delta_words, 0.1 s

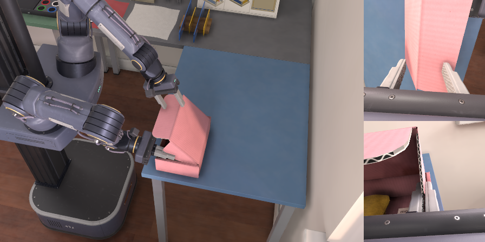R -33 1158 773, 96 17 -24, -25 2 -97, 2. L -30 1046 917, 39 92 -8, -89 40 21, 62. Base. Camera 1257, 0 78 63, 100 0 0

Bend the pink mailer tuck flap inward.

R up 1 tipaway 0 open 1 L right 11 down 29 near 3 tipaway 0 open 1 B500500500
